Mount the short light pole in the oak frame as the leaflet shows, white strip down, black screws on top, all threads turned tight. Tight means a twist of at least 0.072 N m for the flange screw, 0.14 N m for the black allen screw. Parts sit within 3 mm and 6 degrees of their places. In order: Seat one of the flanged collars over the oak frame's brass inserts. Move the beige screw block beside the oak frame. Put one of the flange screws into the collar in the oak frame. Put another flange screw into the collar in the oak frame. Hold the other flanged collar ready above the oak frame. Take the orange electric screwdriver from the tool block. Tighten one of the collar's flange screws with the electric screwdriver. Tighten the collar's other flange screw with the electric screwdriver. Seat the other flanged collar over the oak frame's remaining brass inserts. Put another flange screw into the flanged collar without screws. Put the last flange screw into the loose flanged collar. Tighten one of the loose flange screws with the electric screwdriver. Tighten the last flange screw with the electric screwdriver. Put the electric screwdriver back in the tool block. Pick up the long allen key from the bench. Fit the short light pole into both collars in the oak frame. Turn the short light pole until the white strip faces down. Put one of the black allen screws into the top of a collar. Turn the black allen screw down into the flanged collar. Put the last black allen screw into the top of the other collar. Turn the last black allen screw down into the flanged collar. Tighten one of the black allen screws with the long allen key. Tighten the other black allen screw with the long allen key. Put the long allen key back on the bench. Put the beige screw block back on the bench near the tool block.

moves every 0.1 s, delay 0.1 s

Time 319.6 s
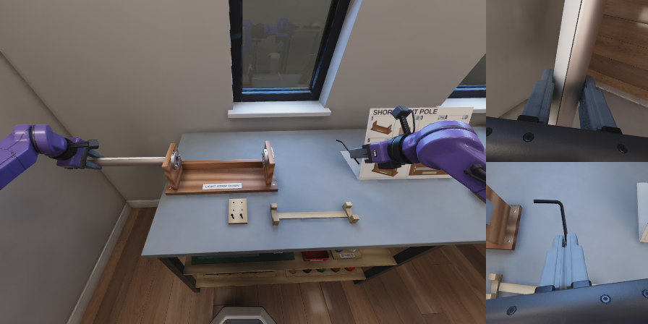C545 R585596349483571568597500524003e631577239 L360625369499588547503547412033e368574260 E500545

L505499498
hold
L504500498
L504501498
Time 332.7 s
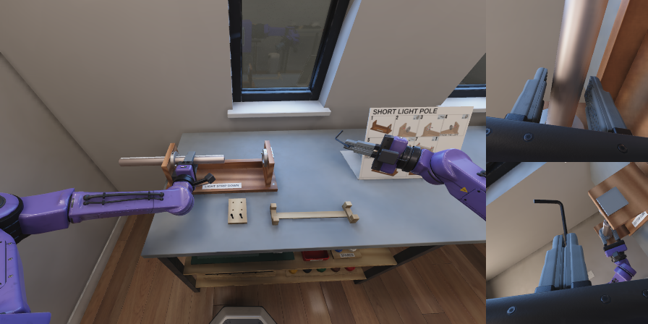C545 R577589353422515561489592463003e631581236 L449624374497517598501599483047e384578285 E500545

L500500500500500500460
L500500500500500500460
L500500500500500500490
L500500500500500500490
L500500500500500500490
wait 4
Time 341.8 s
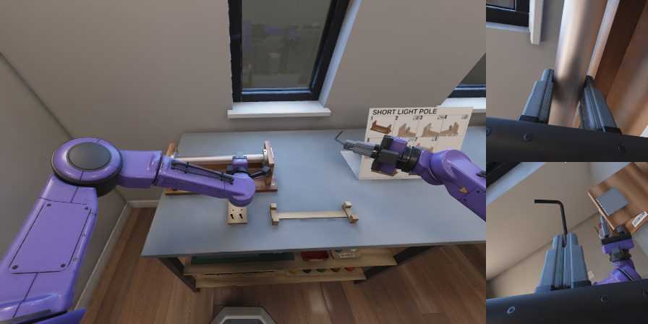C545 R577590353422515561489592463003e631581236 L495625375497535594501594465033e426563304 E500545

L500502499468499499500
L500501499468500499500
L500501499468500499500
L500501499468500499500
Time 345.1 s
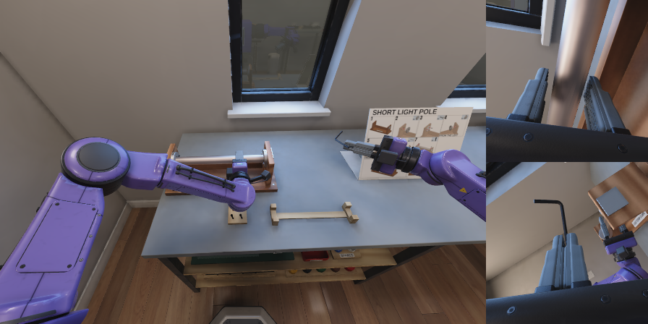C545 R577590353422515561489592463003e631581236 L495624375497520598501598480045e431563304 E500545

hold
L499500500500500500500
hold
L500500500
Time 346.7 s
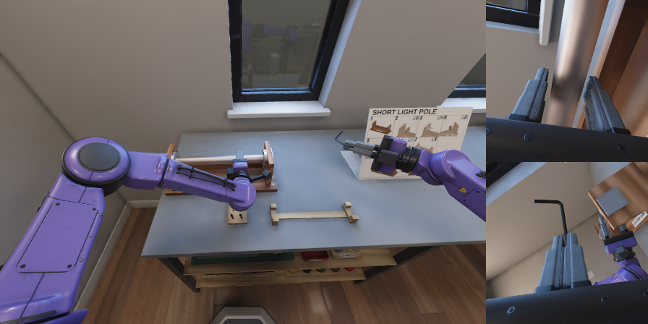C545 R577590353422515561489592463003e631581236 L495625375497525597501597475045e430563304 E500545

L500500500490500500500
L500500500494500500500
hold
hold
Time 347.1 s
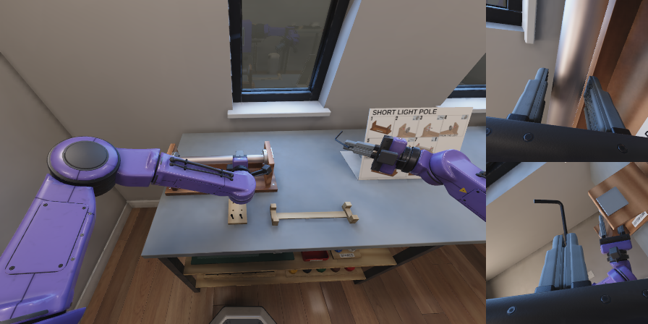C545 R577590353422515561489592463003e631581236 L495625375497537593501593463045e427562304 E500545

hold
L500500500500500500460
L500500500500500500460
L500500500500500500468
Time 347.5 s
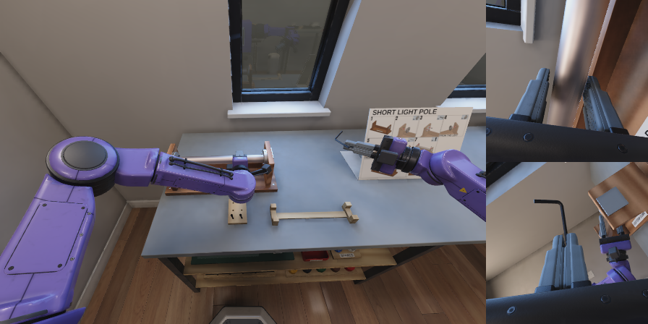C545 R577590353422515561489592463003e631581236 L495625375497537593501593463033e427562304 E500545

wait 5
L500499499500500499512
hold
hold
hold
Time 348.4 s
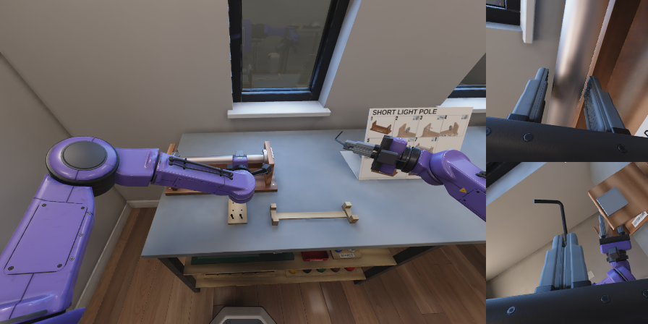C545 R577590353422515561489592463003e631581236 L495625375497538593502593463045e427562304 E500545

L500500500501500500500
L500500500502500500500
L500500500506501500500
L500499500511501501500
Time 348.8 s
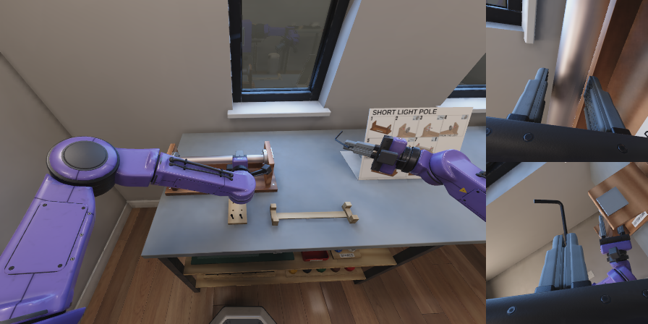C545 R577590353422515561489592463003e631581236 L495625375497536593502593464045e427562304 E500545

L499499500514500501500
L500498500513500501500
L500499500510500500500
hold
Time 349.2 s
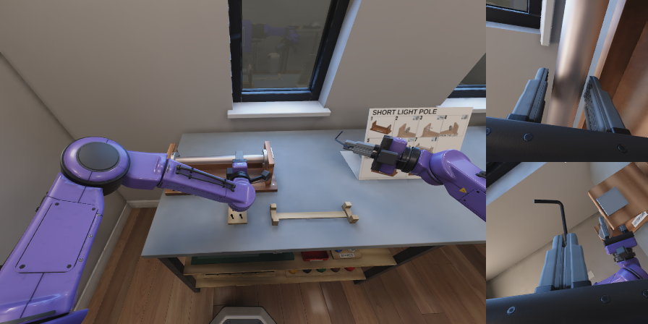C545 R577590353422515561489592463003e631581236 L495624375498520598501598480045e431563304 E500545

hold
hold
hold
L500500500497500500500
L500501500493500500500
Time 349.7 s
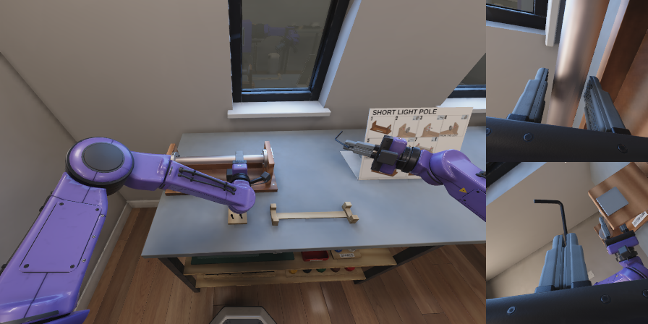C545 R577590353422515561489592463003e631581236 L495624375498517598501598483045e432563304 E500545

L500501500489500500500
L499501500488500500500
L500500500488500500500
L500500500490500500500
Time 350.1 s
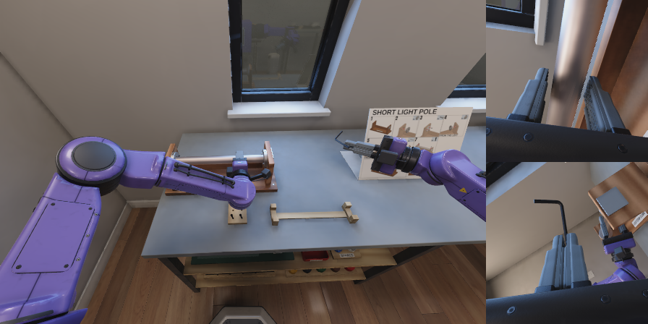C545 R577590353422515561489592463003e631581236 L495625375498529596501596471045e429562304 E500545

L500500500494500500500
hold
hold
hold
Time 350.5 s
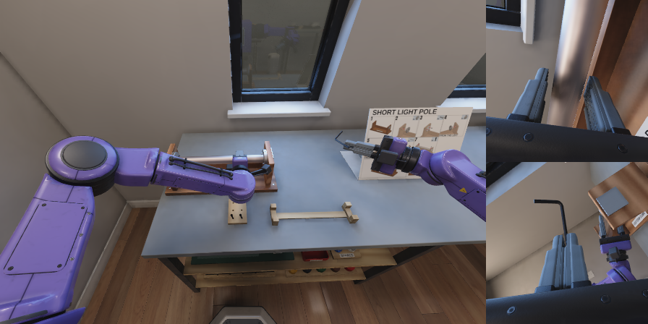C545 R577590353422515561489592463003e631581236 L495625375497537593501593463045e427562304 E500545

L500500500500500500460
L500500500500500500460
L500500500500500500467
hold
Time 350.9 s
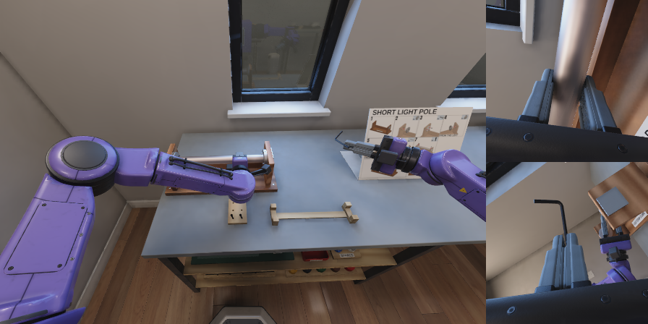C545 R577590353422515561489592463003e631581236 L495625375497538593501593462033e427562303 E500545

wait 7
L500499499
hold
hold
hold
L500499500500500500512
hold
hold
hold
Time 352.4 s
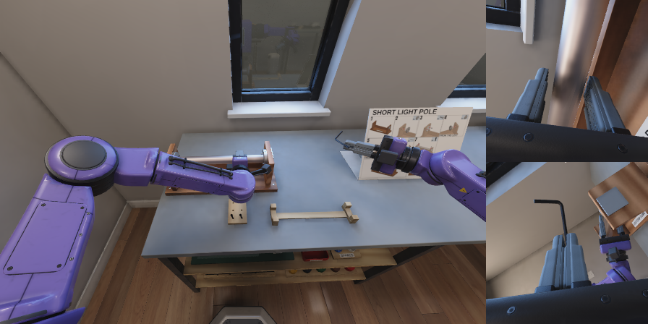C545 R577590353422515561489592463003e631581236 L495625375498538593501593462045e427562304 E500545

L499500500501500500500
L499500500502500500500
L500500500506500500500
L500499500511499500500
L500499500514500500500
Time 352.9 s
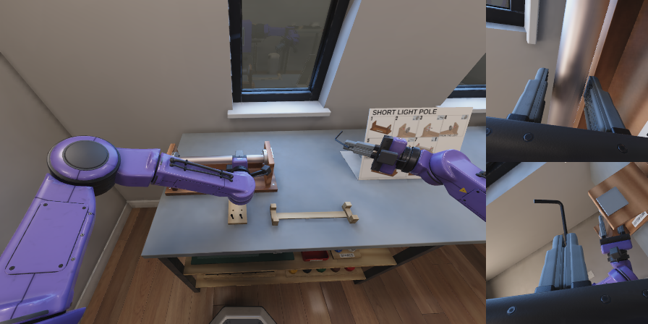C545 R577590353422515561489592463003e631581236 L495625375497533594501594467045e427562304 E500545

L500499500513500500500
L500499500510500500500
hold
hold
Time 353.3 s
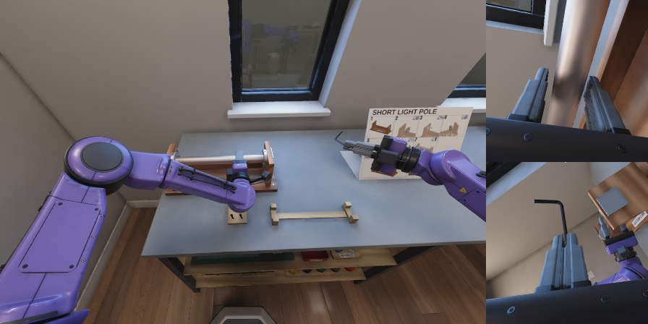C545 R577590353422515561489592463003e631581236 L495624375497518598501598482045e432562304 E500545

hold
L500500500497500500500
L500501500493500500500
L500501500489500500500
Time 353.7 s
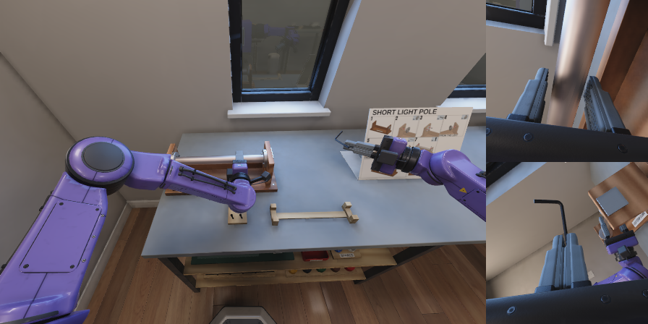C545 R577590353422515561489592463003e631581236 L495624375497520598501598480045e432563304 E500545

L500501499488500500500
L500501499488500500500
L500501499490500500500
L499501500494500500500
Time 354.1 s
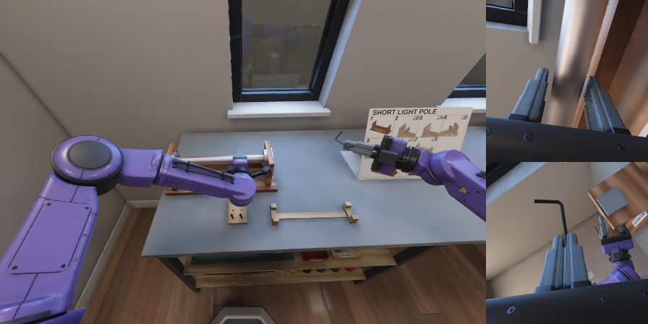C545 R577590353422515561489592463003e631581236 L495625375497534594501594466045e429562304 E500545

L500500500
hold
hold
L500500500500500500460
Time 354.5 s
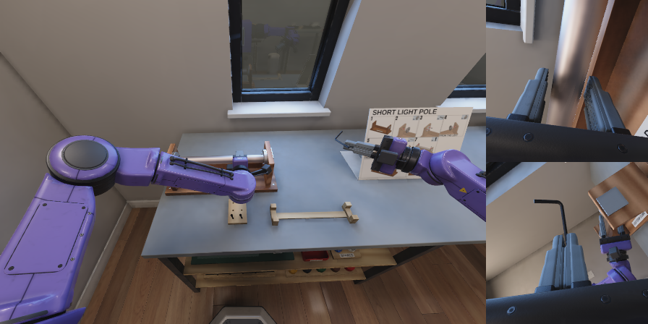C545 R577590353422515561489592463003e631581236 L495625375497537593501593463045e427561304 E500545

L500500500500500500460
L500500500500500500468
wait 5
L499500500500500500512
hold
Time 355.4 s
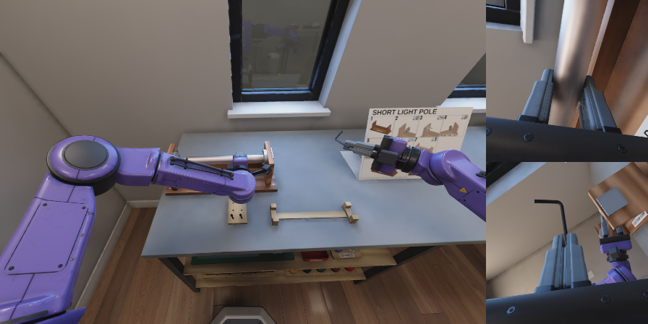C545 R577590353422515561489592463003e631581236 L495625375497537593501593463033e427561304 E500545

hold
L500499500
hold
L500499500502500500500
L500499500506500500500
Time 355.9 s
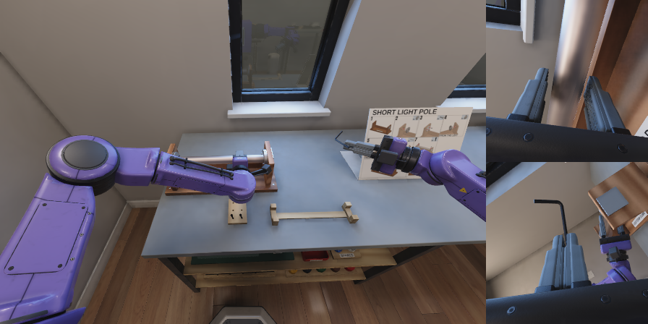C545 R577590353422515561489592463003e631581236 L495625375497537593501593463045e427561303 E500545

L500499500511500500500
L500499500513501500500e509505502
L500499500513501501500
L500499500510500500500
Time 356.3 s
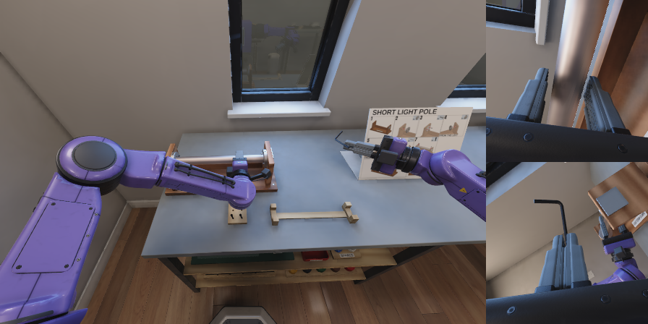C545 R577590353422515561489592463003e631581236 L495624375497525597501597475045e430562304 E500545

L500499500506500500500
hold
hold
hold
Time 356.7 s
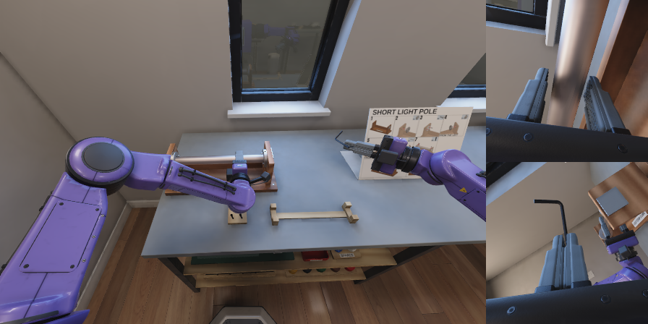C545 R577590353422515561489592463003e631581236 L495624375498517598500598483045e432563304 E500545

L500500500496500500500
L500501500493500500500
L500500500489500499500
L500501500488499499500
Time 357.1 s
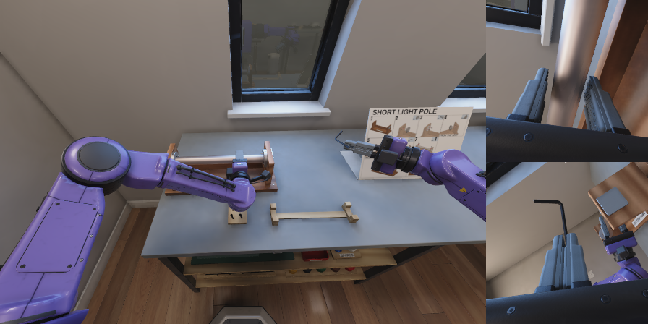C545 R577590353422515561489592463003e631581236 L495624375497523597500597477045e431562304 E500545

L500500500488500499500
L500501500490500500500
L500501499494500500500
hold
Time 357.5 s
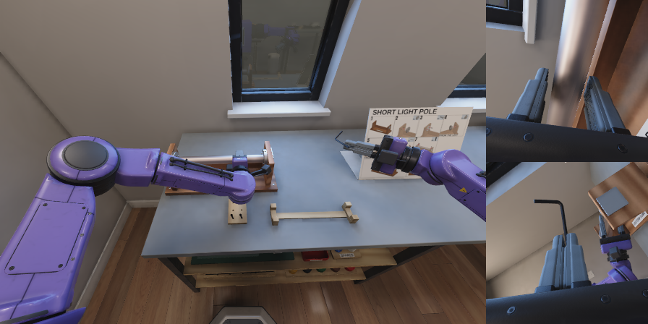C545 R577590353422515561489592463003e631581236 L495625375497537593501593463045e427562304 E500545

L499500500
hold
L499499500500500500460
L500500500500500500460
L500499500500500500468
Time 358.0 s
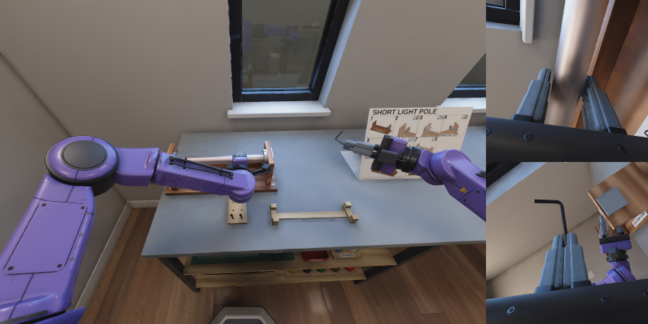C545 R577590353422515561489592463003e631581236 L495625375497538593501593462032e427562303 E500545

hold
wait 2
L500500499500500500512
hold
hold
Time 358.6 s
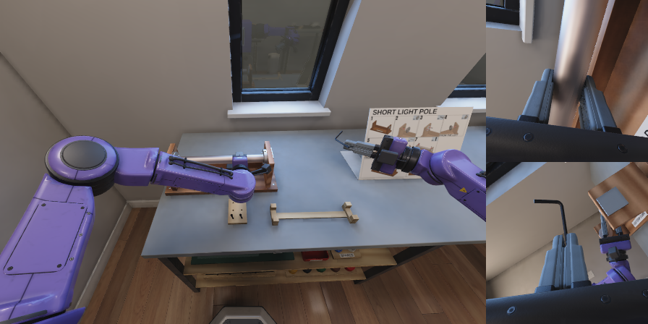C545 R577590353422515561489592463003e631581236 L495625375497538592501593462043e427562303 E500545

L500500500
L500500500501500500500
L500499500503500500500
L500499500506500500500
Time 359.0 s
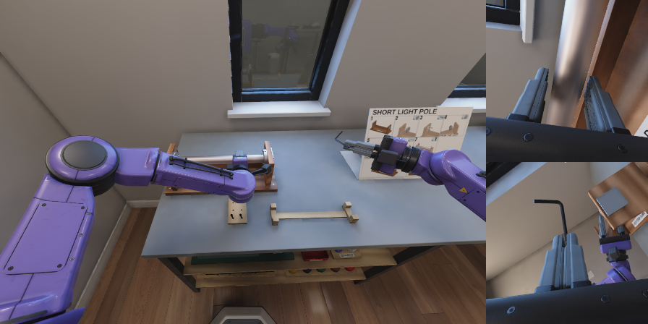C545 R577590353422515561489592463003e631581236 L495625375497537593501593463045e427562303 E500545

L500499500511500501500
L500499500514501501500
L501499500514501501500
L500498500510500500500
